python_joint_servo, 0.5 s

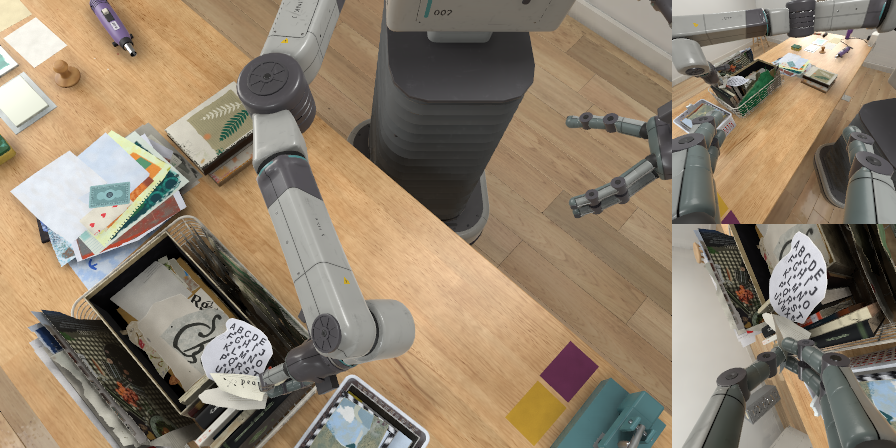R joints 93 23 -77 44 -145 95 90, 778 -376 985, 20 -66 -72, -21 69 -70, 0, tips 0 -6 147, 12 6 148, -12 6 148. L joints 65 38 -32 98 -71 87 -140, 501 68 1191, -8 -84 -54, -98 16 -10, 126, tips 0 75 145, 12 -74 147, -12 -74 147. Torso joints 241. Camera 885 -278 1847, -40 0 -92, 0 100 0
right.servo_j([1.615, 0.406, -1.346, 0.774, -2.536, 1.657, 1.563])
right.gripper.move(0.000)
right.move_thumb(0.000, -0.006, 0.147)
right.move_index(0.012, 0.006, 0.148)
right.move_middle(-0.012, 0.006, 0.148)
left.servo_j([1.135, 0.658, -0.565, 1.707, -1.234, 1.520, -2.445])
left.gripper.move(0.126)
left.move_thumb(0.000, 0.075, 0.145)
left.move_index(0.012, -0.074, 0.147)
left.move_middle(-0.012, -0.074, 0.147)
torso.move(0.241)

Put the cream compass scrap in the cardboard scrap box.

right.servo_j([1.642, 0.741, -1.403, 1.205, -2.406, 1.600, 1.426])
right.move_thumb(0.000, 0.000, 0.145)
right.move_index(0.012, 0.001, 0.146)
right.move_middle(-0.012, 0.001, 0.146)
left.servo_j([1.137, 0.659, -0.563, 1.708, -1.233, 1.521, -2.443])
